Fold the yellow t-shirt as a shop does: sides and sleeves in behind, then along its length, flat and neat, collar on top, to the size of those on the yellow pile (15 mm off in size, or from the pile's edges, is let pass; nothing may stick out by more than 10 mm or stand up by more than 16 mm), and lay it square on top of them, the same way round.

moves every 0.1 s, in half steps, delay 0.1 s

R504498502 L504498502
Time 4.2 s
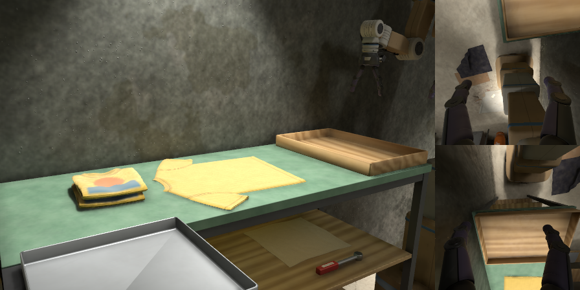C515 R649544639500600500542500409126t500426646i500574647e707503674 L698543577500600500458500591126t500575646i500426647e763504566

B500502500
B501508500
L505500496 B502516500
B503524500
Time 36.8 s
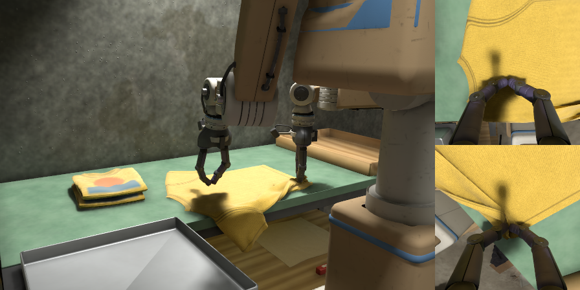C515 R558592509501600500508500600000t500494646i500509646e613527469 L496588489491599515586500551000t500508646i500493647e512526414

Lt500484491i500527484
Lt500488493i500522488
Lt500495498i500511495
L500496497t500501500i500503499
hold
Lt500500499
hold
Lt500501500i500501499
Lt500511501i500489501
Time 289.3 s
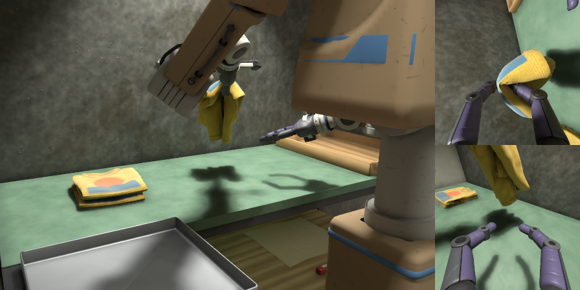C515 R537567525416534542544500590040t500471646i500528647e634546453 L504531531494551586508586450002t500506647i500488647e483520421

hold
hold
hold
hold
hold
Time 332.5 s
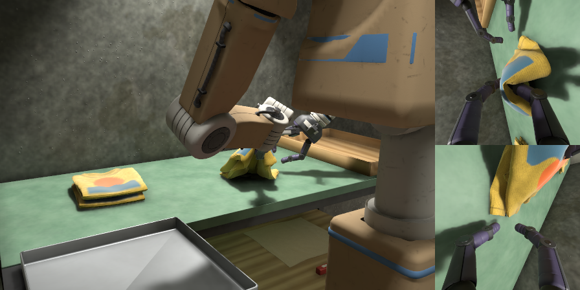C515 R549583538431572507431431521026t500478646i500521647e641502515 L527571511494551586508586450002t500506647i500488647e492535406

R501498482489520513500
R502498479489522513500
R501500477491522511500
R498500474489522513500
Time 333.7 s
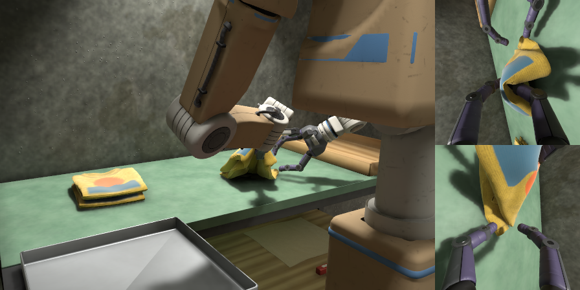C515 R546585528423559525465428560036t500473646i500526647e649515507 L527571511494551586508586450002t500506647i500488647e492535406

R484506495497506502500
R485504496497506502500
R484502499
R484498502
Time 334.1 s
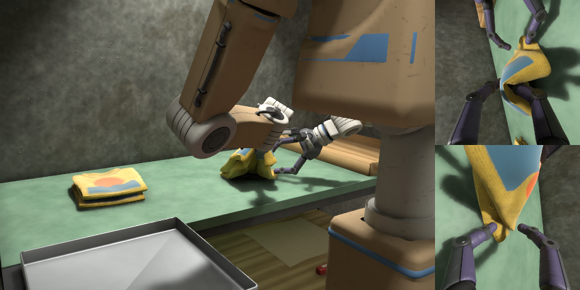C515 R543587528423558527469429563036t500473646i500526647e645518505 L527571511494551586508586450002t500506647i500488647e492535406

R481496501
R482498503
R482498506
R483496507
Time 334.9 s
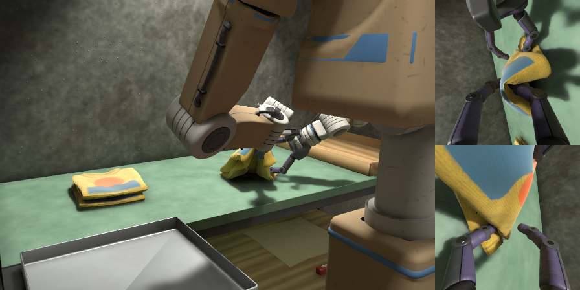C515 R535588531423557527470429563036t500473646i500526647e638518505 L527571511494551586508586450002t500506647i500488647e492535406

R490486507
R493484508501500502500
R498484507502500506500
R503484508503500510500
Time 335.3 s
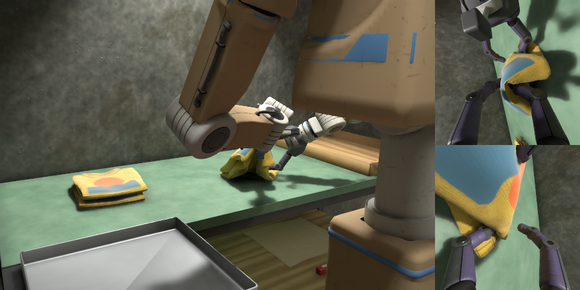C515 R533586533422557527470429563036t500473646i500526647e636517505 L527571511494550586508586450002t500506647i500488647e492535406

R507484510505500514500
R510482507507500512500
R513482508505500514500
R514482509505500514500e513502501
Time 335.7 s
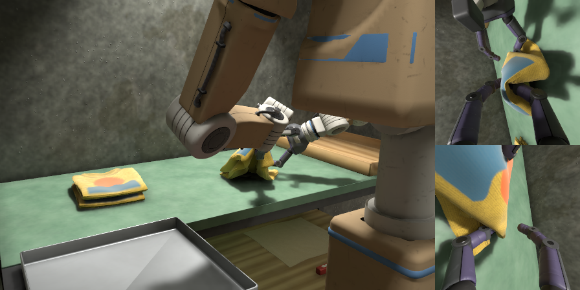C515 R534582535418549529476425561036t500473646i500526647e639518505 L527571511494550586508586450002t500506647i500488647e492535406

R511484509505500514500
R510486507505500514500
R511490505505500514500
R507492502505500514500
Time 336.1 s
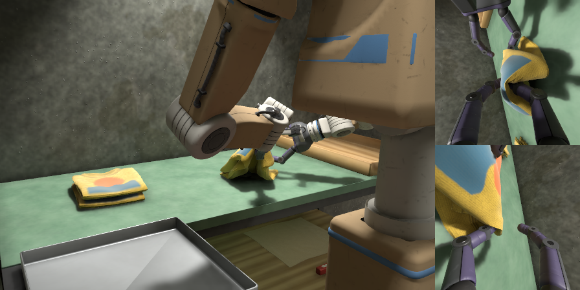C515 R537579538413540530484421559036t500473646i500526647e642519504 L527571511494551586508586450002t500506647i500488647e492535406

R503494500
hold
hold
hold
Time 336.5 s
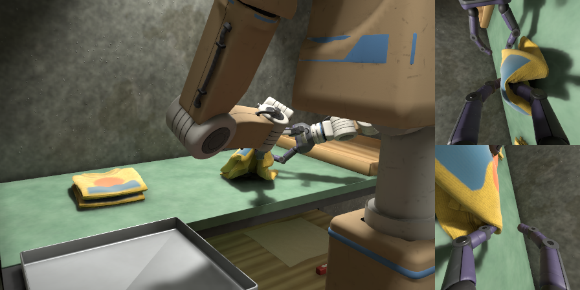C515 R537578538411534531488419557036t500473646i500526647e643521503 L527571511494550586508586450002t500506647i500488647e492535406

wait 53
R498496494
R495496494
R491496491
R487494489
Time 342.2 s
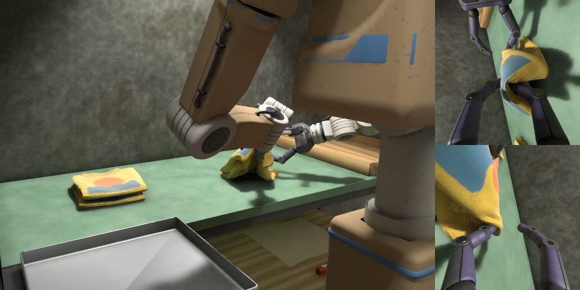C515 R537578538411534531488419557036t500473646i500526647e643521503 L527571511494550586508586450002t500506647i500488647e492535406

R486494488
R487494489
R490496490
R492496493
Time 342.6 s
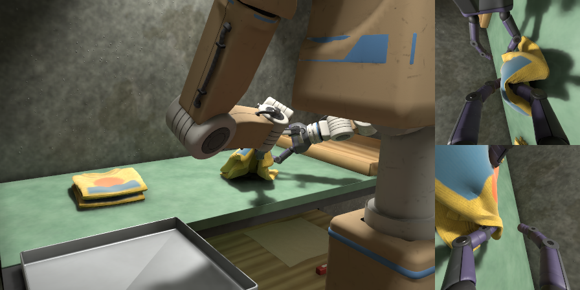C515 R534578536411534531488419557036t500473646i500526647e641522502 L527571511494550586508586450002t500506647i500488647e492535406

R496496495
hold
hold
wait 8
R499496498502500496500t500505500i500495500
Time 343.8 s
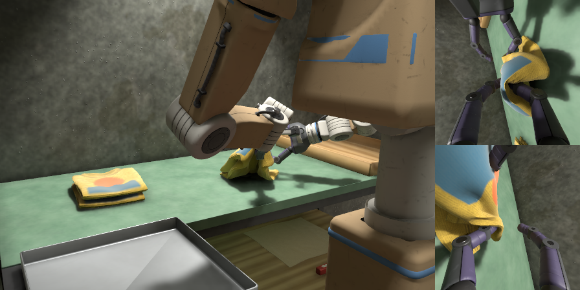C515 R533578535411534531488419557036t500473646i500526647e641522502 L527571511494550586508586450002t500506647i500488647e492535406

R498496497505498489500
R498496497504496482500t500505500i500495500
R496498498505494479500t500505500i500495500
R496498498504494482500t500505500i500495500
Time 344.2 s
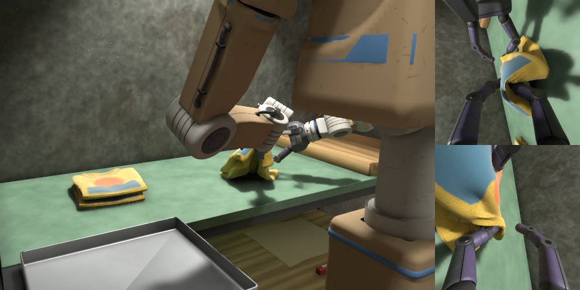C515 R533578535414540530482419555027t500478646i500522647e641520504 L527571511494550586508586450002t500506647i500488647e492535406

R495496496502496486500t500505500i500495500
R498496497t500505500i500495500
Rt500505500i500495500
Rt500505500i500495500
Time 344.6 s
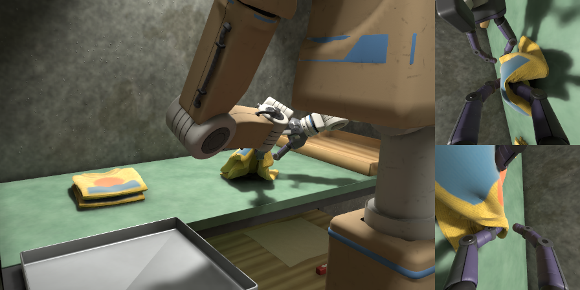C515 R532578535417548529472420553015t500484646i500516647e639516506 L527571511494550586508586450002t500506647i500488647e492535406

Rt500505500i500495500
Rt500505500i500495500
Rt500505500i500495500
Rt500505500i500494500
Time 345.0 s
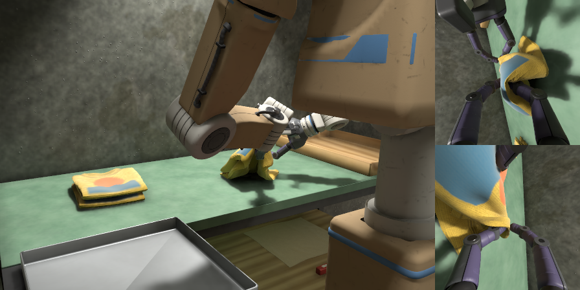C515 R532578535417548529472420553004t500490646i500510647e639516506 L527571511494550586508586450002t500506647i500488647e492535406

Rt500506500i500494500
Rt500507499i500493499
Rt500505498i500493497
Rt500510495i500486494
Rt500514493i500480490
Rt500516492i500478489
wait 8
R502496499502500499500
R503496498504498499500 L501498494
R505494496508498501500 L500500493
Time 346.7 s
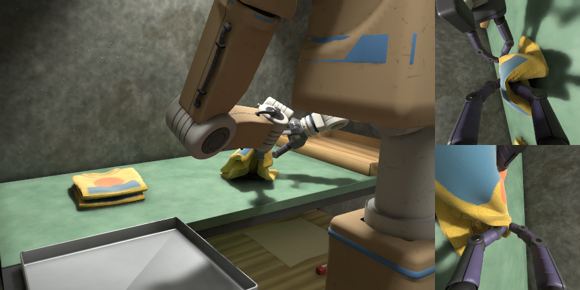C515 R532578535417548529472420552000t500492648i500509648e639516506 L527571511494550586508586450002t500506647i500488647e492535406

R508494497510498503500 L501500492
R509492499512496503500 L503502490
R510492497515496504500 L502504489
R512490496518496504500e507498500 L502506489
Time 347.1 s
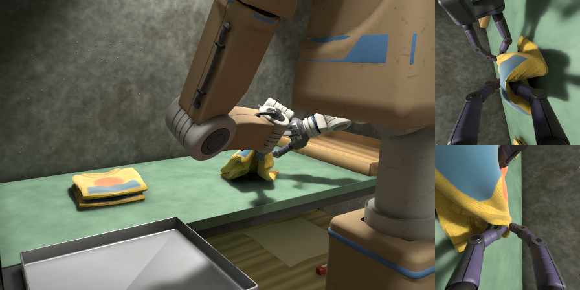C515 R534577535416545530472416546000t500492648i500509648e641517506 L527572510494550586508586450002t500506647i500488647e492535405

R514488495520494503500e508498501 L503506488
R514488495522494503500 L502508486
R515488494524494505500 L504508485
R516486491524494505500 L504508485
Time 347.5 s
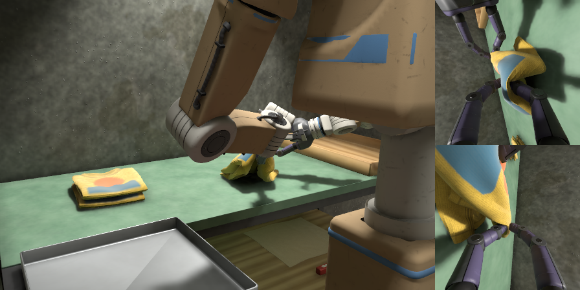C515 R537575535414538533472409532000t500492648i500509648e644517506 L527574508494551586508586450002t500506647i500488647e492536404

R515486489524494505500 L501510484
R513488483525492504500 L501512484
R512490479525492504500 L503512483
R510488480524494505500 L501512484
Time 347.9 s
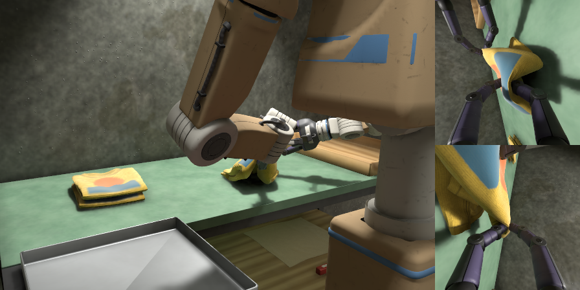C515 R540573532410528534474404512000t500492647i500509648e647519504 L528577504494550586508586450002t500506647i500488647e493537401

R509490479524494505500 L502512486
R509494479524494505500 L502512486
R507494480522494506500 L502510486
R506496481518494504500 L501510487
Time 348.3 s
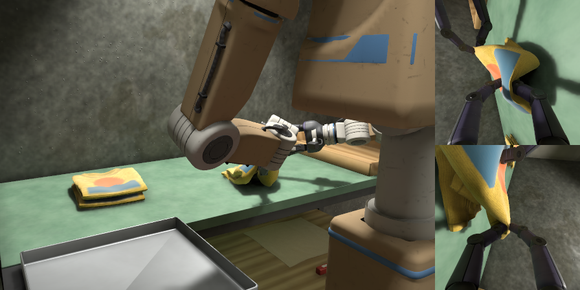C515 R542571529408520534477403496000t500492647i500509648e648521502 L528579502494550586508586450002t500506647i500488647e493538400

R504496482515496504500 L502508489
R504496485515496504500 L501506492
R503496488512496503500 L501504492
R502498489508498501500 L501502494
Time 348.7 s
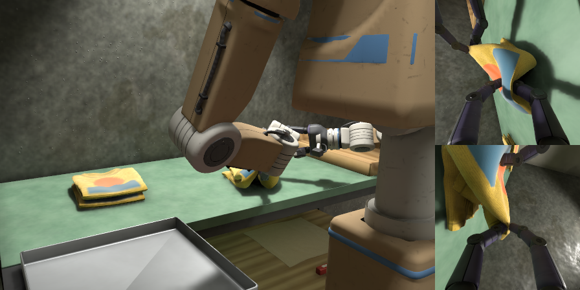C515 R543571525406513533481403483000t500492647i500509648e648524500 L529582500494550586508586450002t500506647i500488647e494539398

R500498493506500501500 L501502494
R499498496
hold
hold
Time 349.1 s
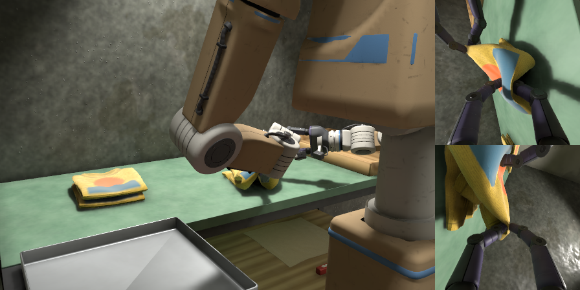C515 R543571524406511533482404479000t500492647i500509648e648525499 L529583500494550586508586450002t500506647i500488647e494539398

hold
hold
hold
hold
hold
hold
R500496497
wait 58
Rt500515493
hold
hold
hold
hold
hold
hold
hold
hold
hold
hold
hold
hold
hold
hold
hold
hold
hold
hold
hold
hold
hold
hold
hold
hold
hold
hold
hold
hold
hold
hold
hold
hold
hold
hold
hold
hold
hold
R502498499497500500500
R502500499494502499500e495494506
R500502500489504498500
R501506502483508497500
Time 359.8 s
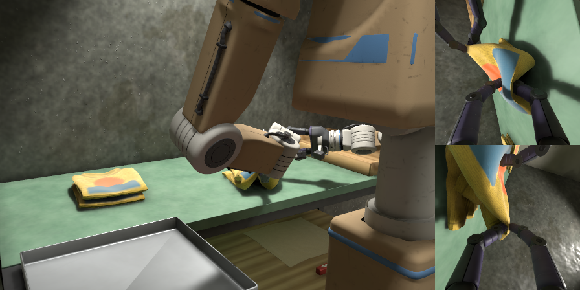C515 R544571524406512533481404481000t500492647i500509648e648524499 L529583500494550586508586450002t500506647i500488647e494539398

R504508502479510498500
R504512502475512496500
R504514502472512496500
R505514504469514495500
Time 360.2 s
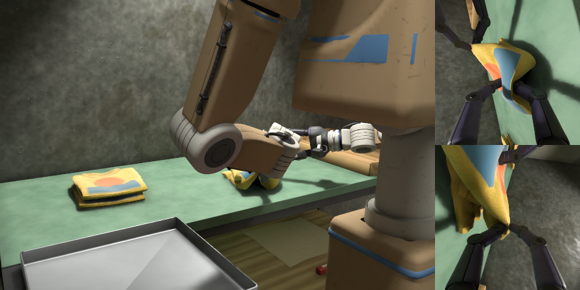C515 R544574525409519537478402498000t500492647i500509648e649524500 L529583500494550586508586450002t500506647i500488647e494539398

R504516502466516495500
R504518502466516495500
R503520500466514495500
R503518500465514496500
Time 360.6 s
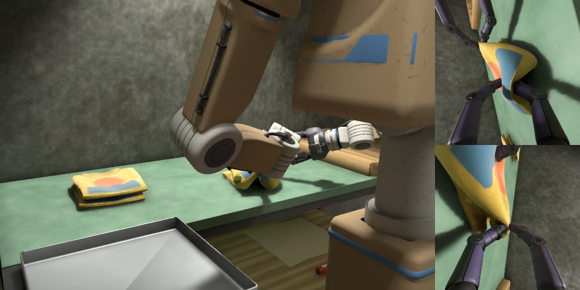C515 R545579527414532541476406524000t500492647i500509648e650523500 L529583500494550586508586450002t500506647i500488647e494539398

R503516500466516495500
R502516499466516495500e493490510
R499514498469512495500
R499512498472510496500
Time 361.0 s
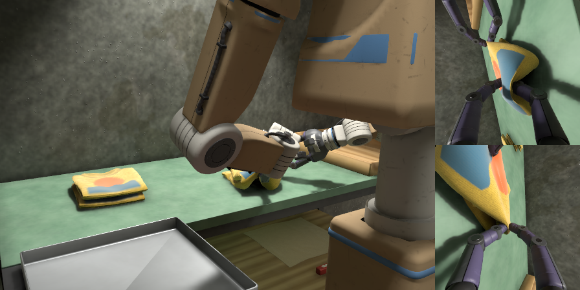C515 R546583527420545540478416550000t500492647i500509648e650522501 L529583500494550586508586450002t500506647i500488647e494539398

R500512497476510495500
R500508497482508496500
R499504498486506498500
R500502497492504499500
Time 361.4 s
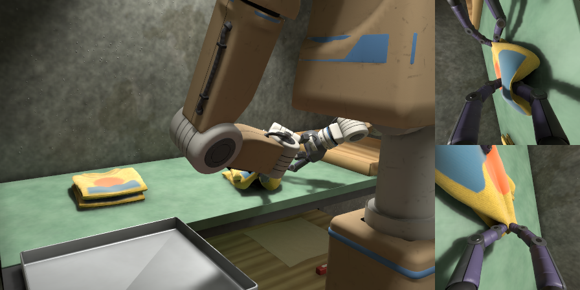C515 R546587527424554537479427565000t500492647i500509648e649521502 L529583500494550586508586450002t500506647i500488647e494539398

hold
hold
R500496500
hold
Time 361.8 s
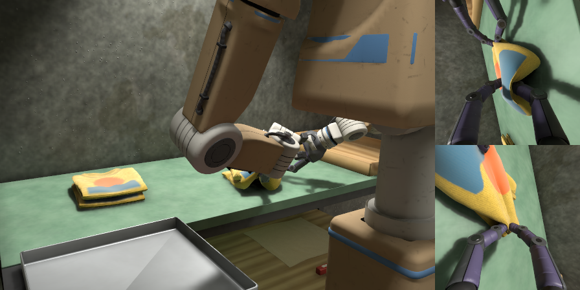C515 R546587527425556536480430568000t500492647i500509648e648521502 L529583500494550586508586450002t500506647i500488647e494539398

hold
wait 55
R500500497
R500504497
R500508497
